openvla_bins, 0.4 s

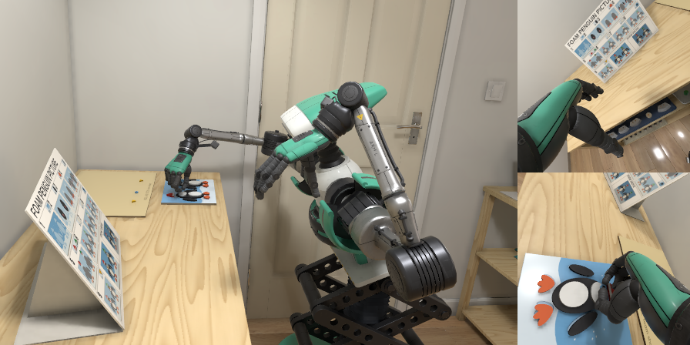R -278 69 1534, -6 96 28, -37 24 -90, 1, tips 17 34 106, 18 57 108, 7 43 69, -10 41 61, -21 40 55. L 59 38 873, -8 95 29, 99 4 15, 96, tips 15 12 123, 21 -106 124, 4 -106 125, -13 -107 122, -28 -104 102. Base. Camera 561, 7 -95 -29

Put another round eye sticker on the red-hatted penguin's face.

128 135 130 128 130 128 0 128 128 128 128 128 128 128 128 128 128 128 128 128 128 128 128 128 128 128 128 128 255 128 128 128 128 128 128 128 128 128 128 128 128 128 128 128 128 128 128
